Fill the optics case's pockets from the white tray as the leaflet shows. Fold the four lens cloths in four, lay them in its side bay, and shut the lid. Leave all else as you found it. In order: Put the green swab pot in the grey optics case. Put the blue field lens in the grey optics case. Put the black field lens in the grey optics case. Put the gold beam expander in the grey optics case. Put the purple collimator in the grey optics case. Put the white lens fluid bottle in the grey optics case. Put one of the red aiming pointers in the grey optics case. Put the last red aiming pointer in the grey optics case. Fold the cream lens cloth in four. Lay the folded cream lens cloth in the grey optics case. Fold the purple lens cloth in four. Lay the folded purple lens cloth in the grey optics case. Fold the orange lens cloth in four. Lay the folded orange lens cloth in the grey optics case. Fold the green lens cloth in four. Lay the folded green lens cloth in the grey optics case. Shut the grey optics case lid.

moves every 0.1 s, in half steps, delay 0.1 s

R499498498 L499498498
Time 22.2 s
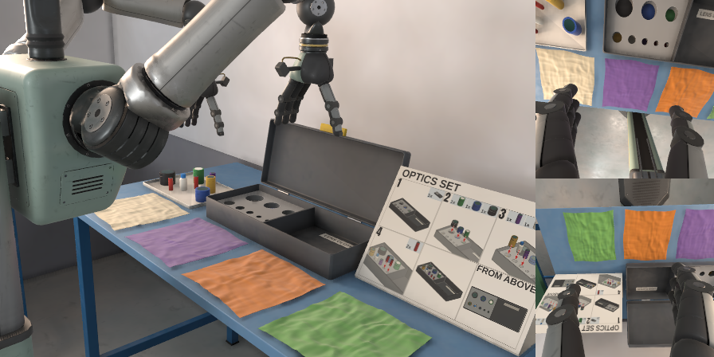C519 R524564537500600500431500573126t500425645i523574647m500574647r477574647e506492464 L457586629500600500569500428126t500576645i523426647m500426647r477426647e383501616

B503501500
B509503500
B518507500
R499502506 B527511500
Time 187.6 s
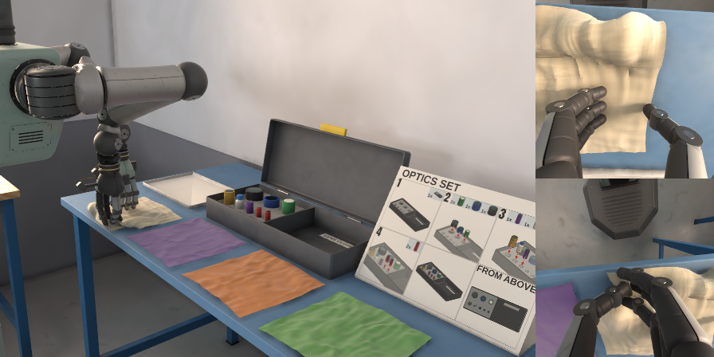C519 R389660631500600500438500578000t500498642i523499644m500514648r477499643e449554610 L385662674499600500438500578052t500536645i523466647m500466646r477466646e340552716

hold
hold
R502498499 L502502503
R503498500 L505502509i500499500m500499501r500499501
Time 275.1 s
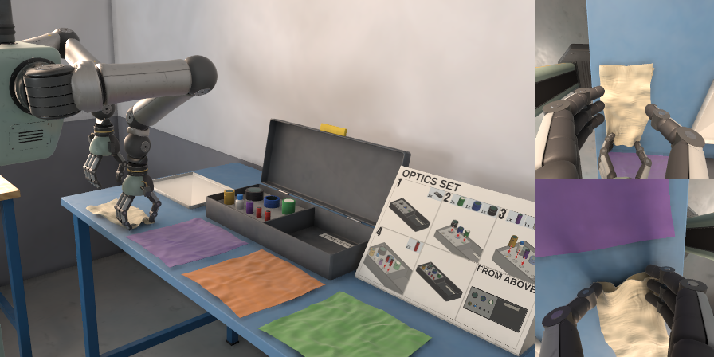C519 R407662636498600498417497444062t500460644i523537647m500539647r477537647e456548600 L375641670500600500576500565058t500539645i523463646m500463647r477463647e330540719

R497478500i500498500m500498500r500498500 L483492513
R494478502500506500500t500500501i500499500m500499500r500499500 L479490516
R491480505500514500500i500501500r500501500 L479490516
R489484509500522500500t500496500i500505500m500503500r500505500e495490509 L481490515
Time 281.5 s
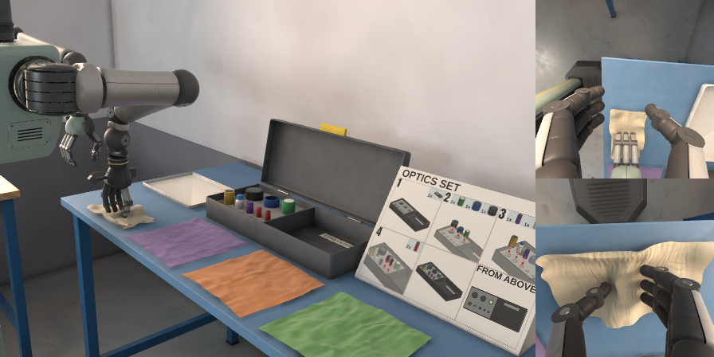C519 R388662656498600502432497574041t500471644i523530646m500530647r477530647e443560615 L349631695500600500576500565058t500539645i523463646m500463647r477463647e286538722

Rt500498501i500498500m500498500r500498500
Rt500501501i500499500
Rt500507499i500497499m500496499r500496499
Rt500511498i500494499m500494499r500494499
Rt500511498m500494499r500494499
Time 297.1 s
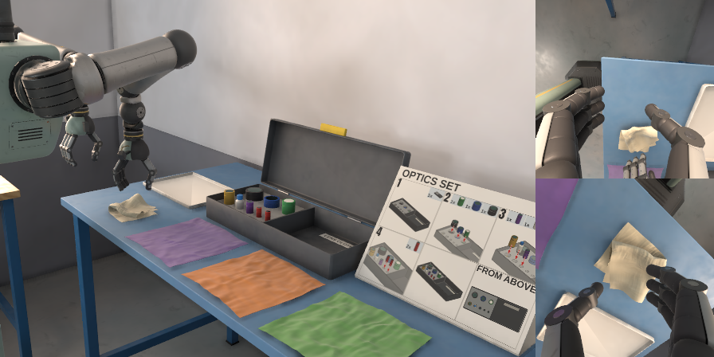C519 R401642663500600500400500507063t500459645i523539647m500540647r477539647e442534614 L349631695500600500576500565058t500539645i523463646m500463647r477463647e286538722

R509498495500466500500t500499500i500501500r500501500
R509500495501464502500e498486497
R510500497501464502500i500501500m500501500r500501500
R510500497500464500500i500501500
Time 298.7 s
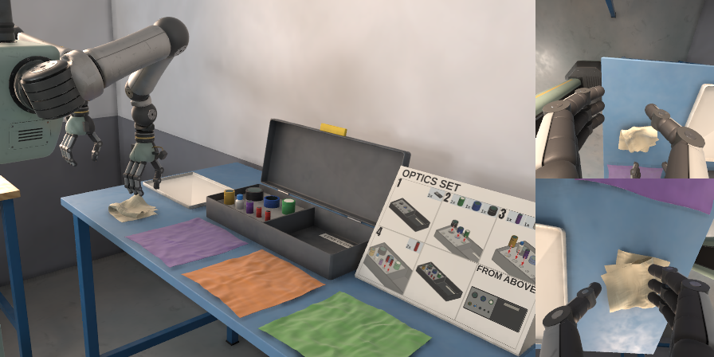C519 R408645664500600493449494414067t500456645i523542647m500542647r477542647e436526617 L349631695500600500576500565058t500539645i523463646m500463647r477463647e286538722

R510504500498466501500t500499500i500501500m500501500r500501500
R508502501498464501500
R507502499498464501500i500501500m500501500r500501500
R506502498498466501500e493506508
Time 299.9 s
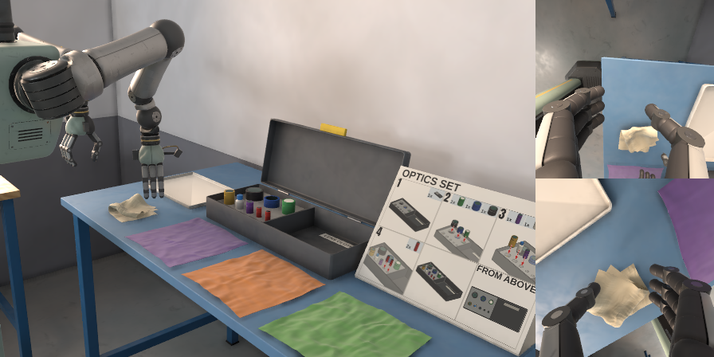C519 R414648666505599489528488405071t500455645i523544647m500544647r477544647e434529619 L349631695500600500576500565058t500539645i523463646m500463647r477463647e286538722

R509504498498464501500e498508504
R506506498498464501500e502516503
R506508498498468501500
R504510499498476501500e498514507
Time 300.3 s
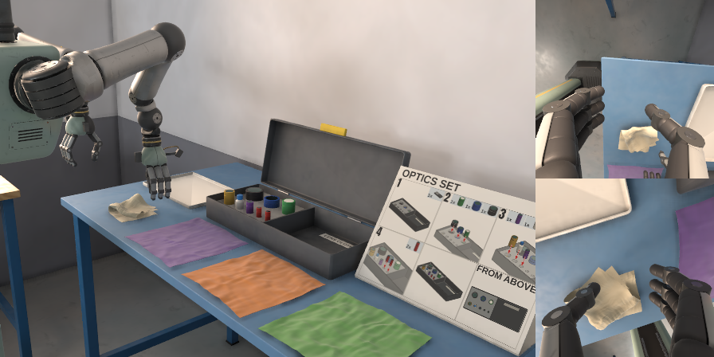C519 R415649666507599489550487414071t500455645i523544647m500544647r477544647e434530620 L349631695500600500576500565058t500539645i523463646m500463647r477463647e286538722

R503514498500484500500e502522506
R500518497e504526505
R502520496e504528505
R500518497500500500500e501522504
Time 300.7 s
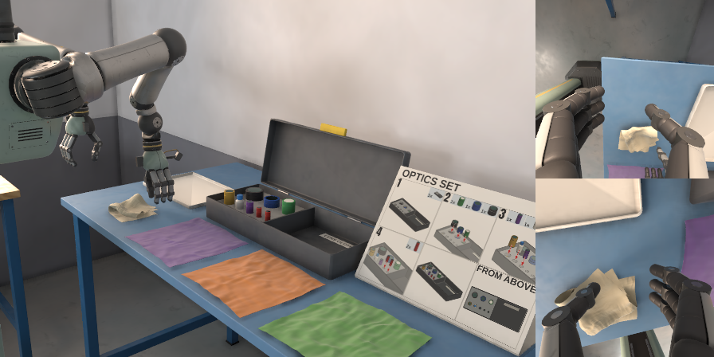C519 R416653666508599489558487420071t500455645i523544647m500544647r477544647e434534620 L349631695500600500576500565058t500539645i523463646m500463647r477463647e286538722

R500510497e498514504
R500504497e498510504
R500500497
hold
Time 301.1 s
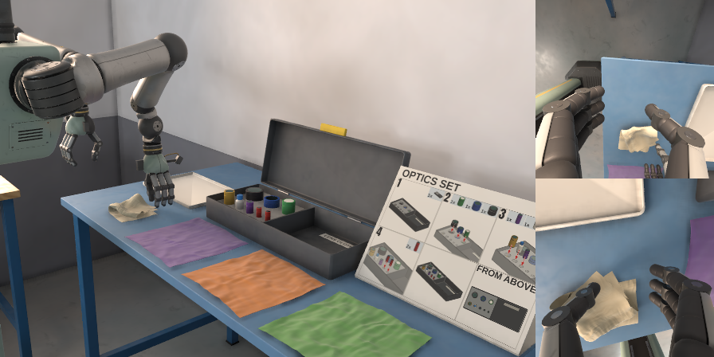C519 R416655666508599489558486420071t500455645i523544647m500544647r477544647e435537621 L349631695500600500576500565058t500539645i523463646m500463647r477463647e286538722

hold
R502506499
R503516500
R502520499
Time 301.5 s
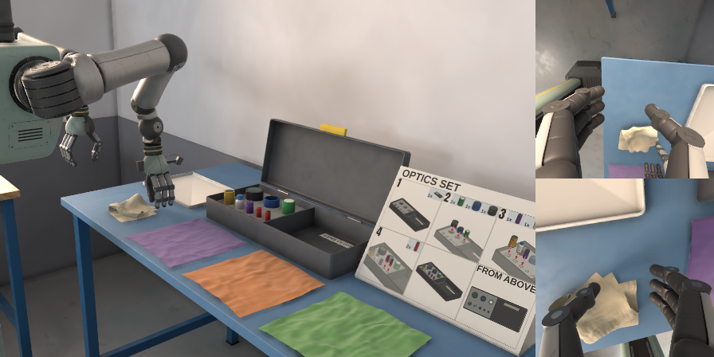C519 R417657666508599489558486419071t500455645i523544647m500544647r477544647e435538621 L349631695500600500576500565058t500539645i523463646m500463647r477463647e286538722

R499518498e502526503
R498514497e506528501
R499510496e503522500
R500506497e503516500
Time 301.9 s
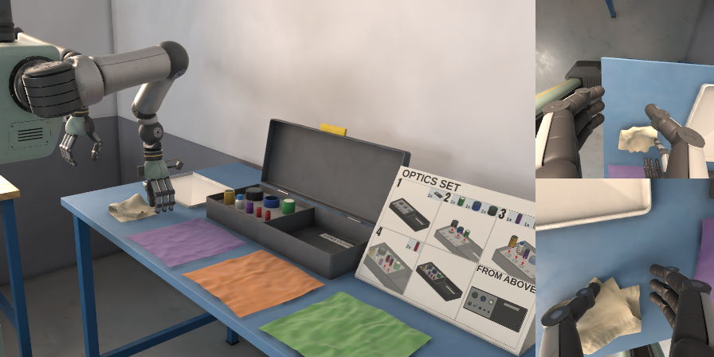C519 R416660666508599489558486420071t500455645i523544647m500544647r477544647e436543621 L349631695500600500576500565058t500539645i523463646m500463647r477463647e286538722

R500504497
R501504494t500499500
R503504490t500498500
R505504486
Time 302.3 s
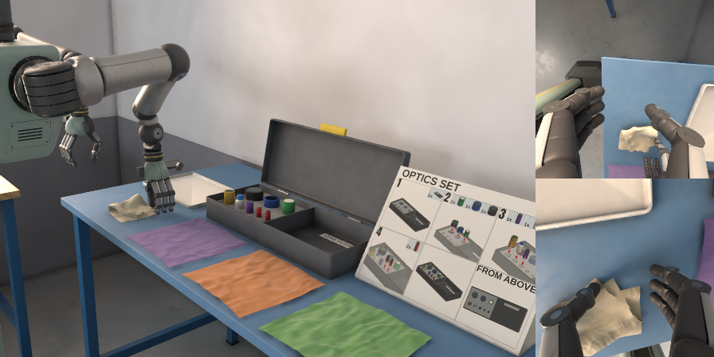C519 R417661666508599490558487419072t500454645i523544647m500544647r477544647e437543621 L349631695500600500576500565058t500539645i523463646m500463647r477463647e286538722

R504502482t500499500
R504502479
R504502479
R506502478t500502500
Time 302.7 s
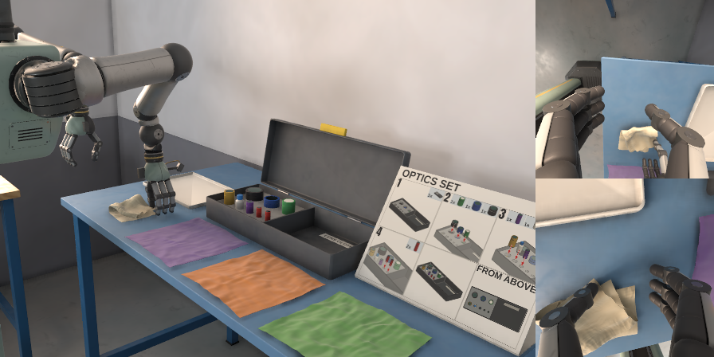C519 R417661663508599490558487419074t500452645i523544647m500544647r477544647e439543619 L349631695500600500576500565058t500539645i523463646m500463647r477463647e286538722

R506502478t500503500
R504502479
R503502480t500503500
R502502483t500503500
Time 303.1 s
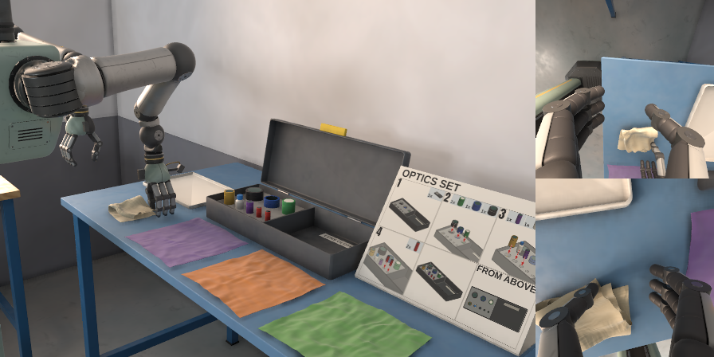C519 R418661660508599490558487419073t500453645i523544647m500544647r477544647e441542617 L349631695500600500576500565058t500539645i523463646m500463647r477463647e286538722

hold
R501502492t500503501
Rt500504501
R501502494
hold
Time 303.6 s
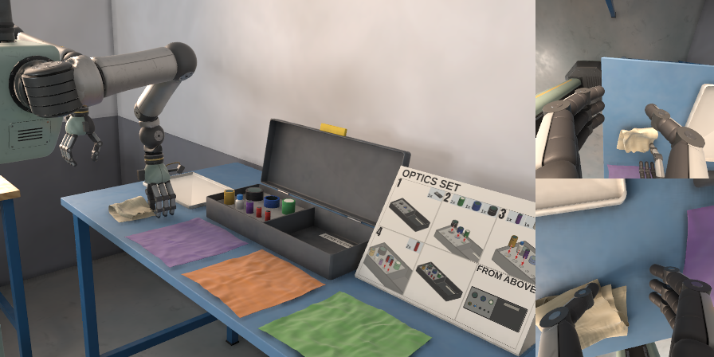C519 R418661659507599490558488419072t500454645i523544647m500544647r477544647e442542616 L349631695500600500576500565058t500539645i523463646m500463647r477463647e286538722

hold
R504502492
R504502489
R506502485
R508502481
R510502480
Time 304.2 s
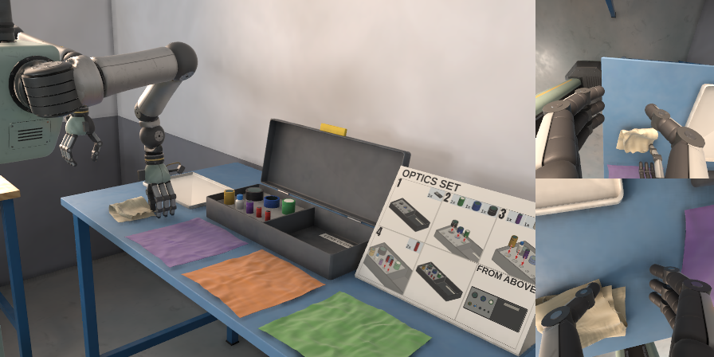C519 R419661658507599490558487419071t500454645i523544647m500544647r477544647e442542616 L349631695500600500576500565058t500539645i523463646m500463647r477463647e286538722

R509502483
R509502483
R508502481
R509502483t500502500
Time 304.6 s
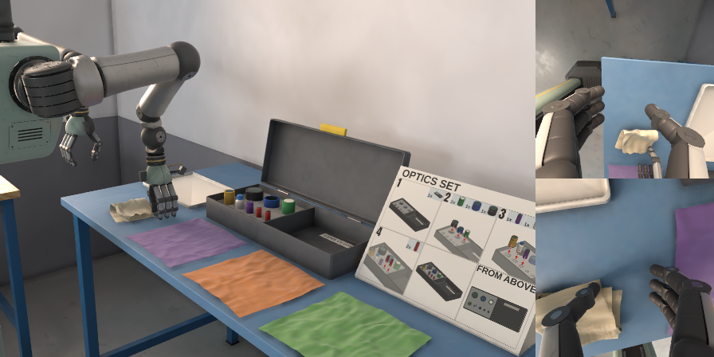C519 R421661655508599490558487419071t500455645i523544647m500544647r477544647e445541613 L349631695500600500576500565058t500539645i523463646m500463647r477463647e286538722

R506502485
R504502489
hold
hold
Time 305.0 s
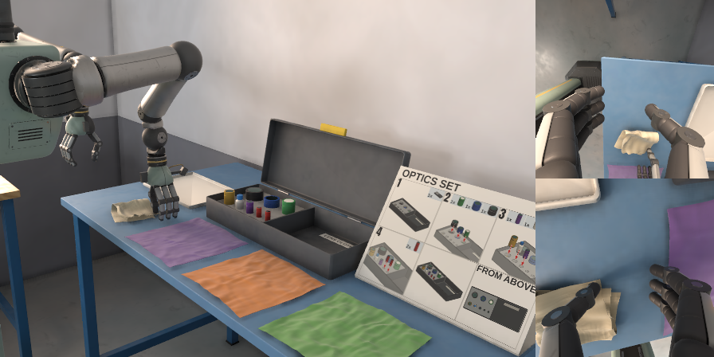C519 R422661653508599490558487419071t500455645i523544647m500544647r477544647e446541612 L349631695500600500576500565058t500539645i523463646m500463647r477463647e286538722

R499502493
R499502488
R495502484t500501500
R494502482
R493502481
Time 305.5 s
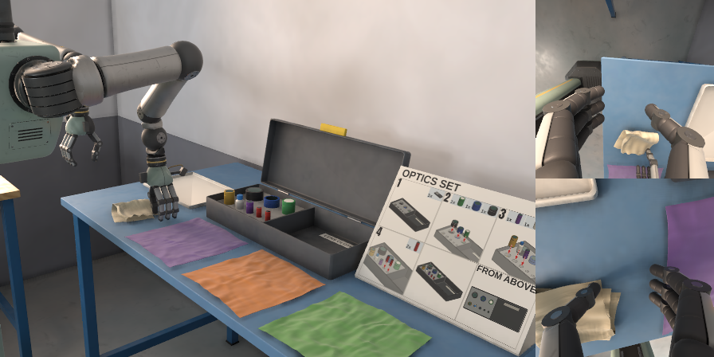C519 R421661651508599490558487419071t500455645i523544647m500544647r477544647e446541611 L349631695500600500576500565058t500539645i523463646m500463647r477463647e286538722

R493500481
R492500483
R493500488t500500499
Rt500499500
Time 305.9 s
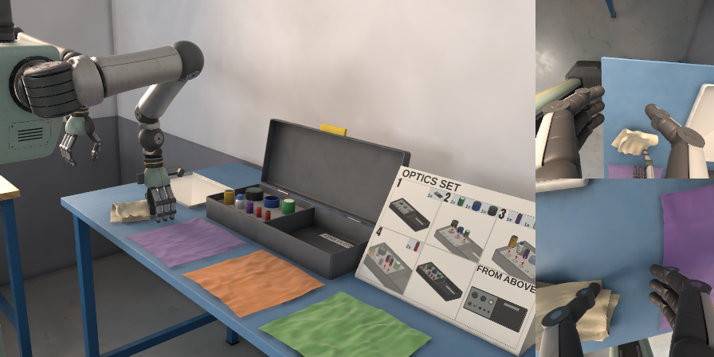C519 R420661648508599490558487419070t500455645i523544647m500544647r477544647e447541611 L349631695500600500576500565058t500539645i523463646m500463647r477463647e286538722

hold
R499500496
hold
Rt500499500
R500494497
R500488497t500498500
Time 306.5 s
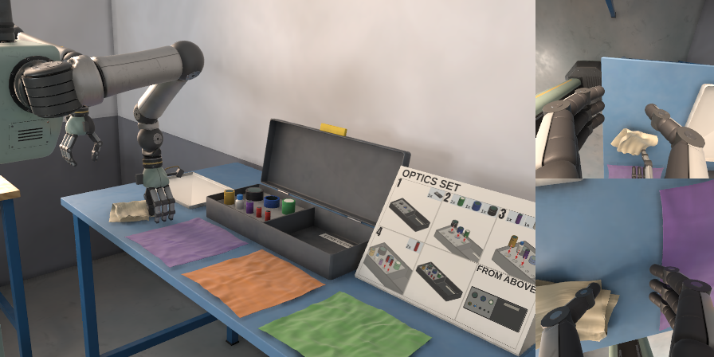C519 R419661648508599489558487419071t500455645i523544647m500544647r477544647e447541611 L349631695500600500576500565058t500539645i523463646m500463647r477463647e286538722

R497480500t500499500
R494474499t500501500
R488474501500502500500t500505500i500498500m500498500r500498500
R482478503501504502500t500502500i500499500r500499500
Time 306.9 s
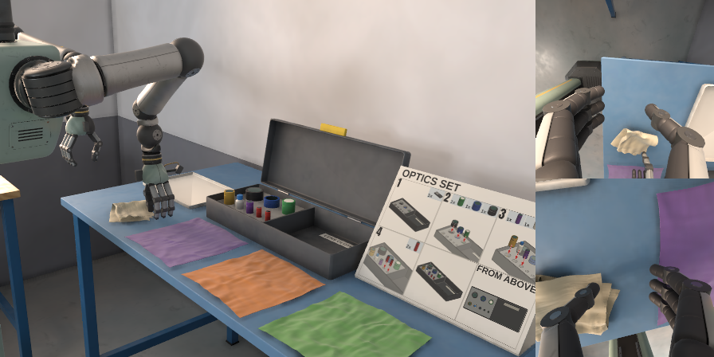C519 R419657648508599489558487420072t500454645i523544647m500544647r477544647e447538610 L349631695500600500576500565058t500539645i523463646m500463647r477463647e286538722

R475482507505504504500m500499500
R469482512508506504500t500504500i500497500m500497500r500497500
R464484513506506505500t500501500i500499500m500499500r500499500
R461486515506506505500t500504500i500496500m500495500r500496500
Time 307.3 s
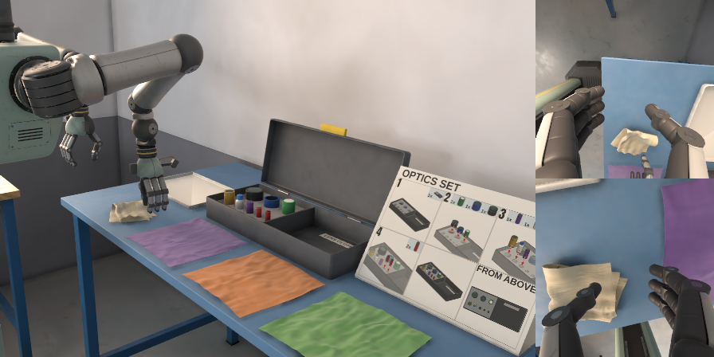C519 R414653650506600492555490417067t500457645i523542647m500542647r477542647e446537610 L349631695500600500576500565058t500539645i523463646m500463647r477463647e286538722

R461490515506506505500t500502500i500499500m500499500r500499500e490498510
R461494515506506505500t500506500i500497500m500497500r500497500
R462496517504504502500t500502500m500498500
R462500517t500505500i500495500m500495500r500495500
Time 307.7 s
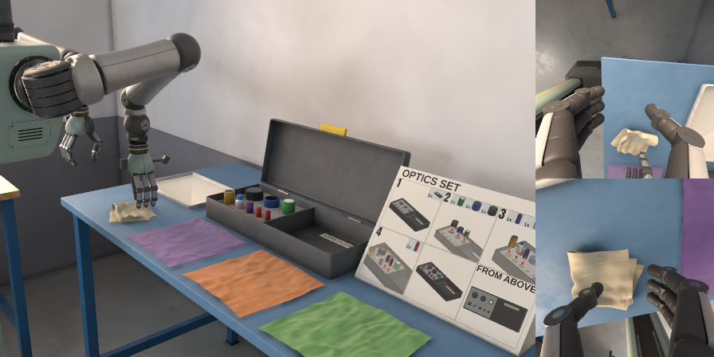C519 R405651654502600497552496414061t500460645i523540647m500539647r477540647e445536612 L349631695500600500576500565058t500539645i523463646m500463647r477463647e286538722

R470500513i500495500m500495500r500495500
R481502507i500495500r500495500
R490500503t500503500i500498500r500498500
Rt500501500i500499500r500499500
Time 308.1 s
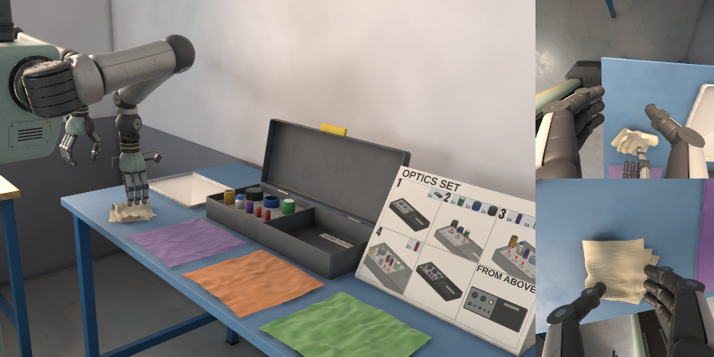C519 R398651658502600497551496414052t500464645i523535647m500534647r477535647e440538617 L349631695500600500576500565058t500539645i523463646m500463647r477463647e286538722

Rt500503500i500498500m500498500r500498500
Rt500501500i500499500m500499500r500499500
R500500497500502500500t500498500i500501500m500502500r500501500
R502500496499508498500t500497500i500502500r500502500
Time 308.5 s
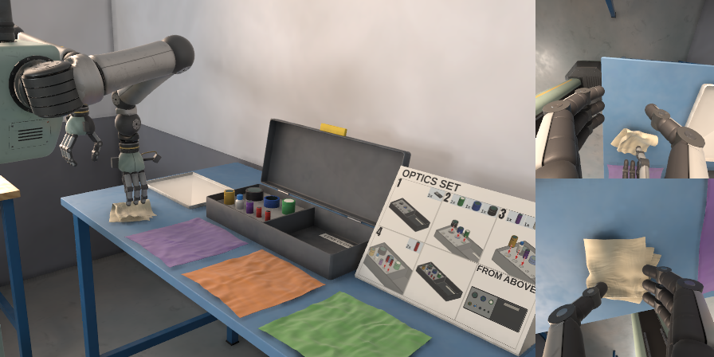C519 R398651658502600497551497414049t500466645i523533647m500533647r477533647e440538617 L349631695500600500576500565058t500539645i523463646m500463647r477463647e286538722

R501500494499514496500t500498500i500501500m500501500r500501500
R499498493498522494500t500496500i500504500m500504500r500504500
R500498490498530494500t500498500i500502500m500501500r500502500
R501498489498532491500t500495500i500505500m500504500r500505500
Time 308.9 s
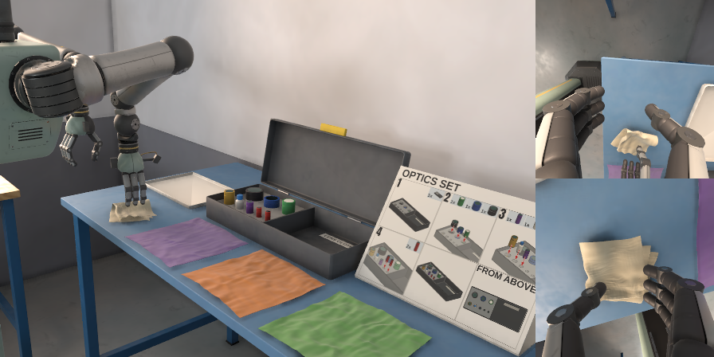C519 R398651657504600495539494408055t500463645i523536647m500536647r477536647e439539618 L349631695500600500576500565058t500539645i523463646m500463647r477463647e286538722

R501500489498532491500t500498500i500501500m500501500r500501500
R501500492497532492500t500495500i500504500m500504500r500504500
R503500490497532492500t500498500i500501500m500502500r500501500
R501500489497532492500t500495500i500504500m500505500r500504500
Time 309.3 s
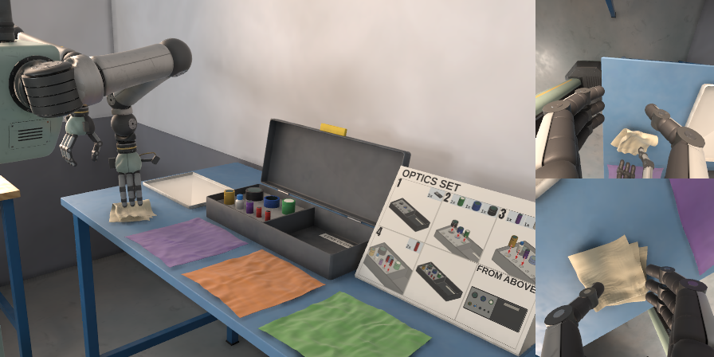C519 R399651656509599492514490401061t500459645i523539647m500539647r477539647e437541620 L349631695500600500576500565058t500539645i523463646m500463647r477463647e286538722

R501500489497532492500t500499500i500501500m500502500r500501500
R501500492498532491500t500496500i500505500m500504500r500505500e487502510
R501498492498530491500t500499500i500502500m500501500r500502500e480492513
R503498490497530492500t500495500i500505500m500504500r500505500
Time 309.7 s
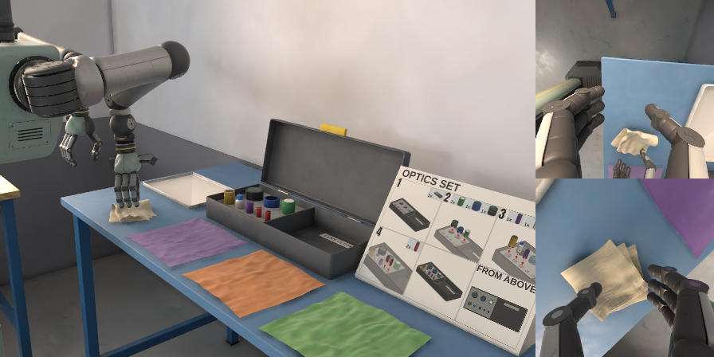C519 R399652654512598487489488401067t500457645i523542647m500542647r477542647e435541622 L349631695500600500576500565058t500539645i523463646m500463647r477463647e286538722

R503500490497532492500t500498500i500501500m500501500r500501500e483494511
R501500489497532492500t500495500i500504500m500504500r500504500
R503498490497532492500t500498500i500501500m500502500r500501500
R503500490497532492500t500495500i500504500m500505500r500504500e489500509
